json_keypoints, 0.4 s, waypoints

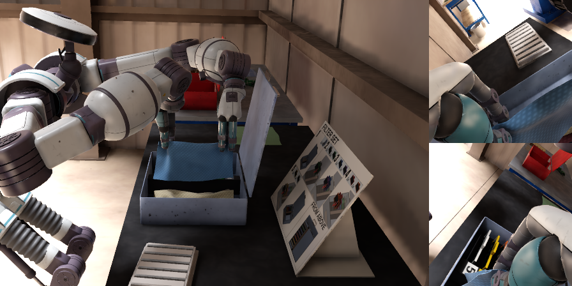R 507 -283 1044, -1 -1 -100, 0 100 -1, 0, tips 22 53 151, 25 71 155, 6 63 152. L 689 -285 1040, -1 0 -100, 1 100 0, 0, tips 24 -51 152, 33 -68 154, 6 -69 152. Base. Camera 593 -1654 1535, 4 94 -34, 100 -3 3
{"right": {"points": [508.1, -281.9, 1164.2, 507.1, -293.2, 1044.3, 507.1, -273.2, 1044.1], "thumb": [22.2, 52.9, 151.5], "index": [25.2, 70.8, 155.1], "middle": [6.0, 62.6, 152.1]}, "left": {"points": [689.6, -285.5, 1160.4, 689.1, -275.0, 1040.5, 688.9, -295.0, 1040.4], "thumb": [23.5, -50.7, 151.9], "index": [33.1, -67.8, 154.2], "middle": [6.4, -69.3, 152.4]}, "base": [0.0, 0.0, 0.000]}

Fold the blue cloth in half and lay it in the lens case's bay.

{"right": {"points": [507.6, -284.7, 1143.5, 508.0, -296.4, 1023.7, 507.9, -276.4, 1023.4], "thumb": [25.0, 79.6, 139.1], "index": [29.1, 47.5, 145.6], "middle": [6.6, 58.2, 149.8]}, "left": {"points": [690.6, -289.0, 1140.3, 690.0, -278.9, 1020.3, 689.7, -298.9, 1020.3], "thumb": [25.5, -78.5, 139.3], "index": [29.2, -48.0, 145.1], "middle": [6.0, -64.0, 150.1]}, "base": [-0.9, 0.6, 0.000]}
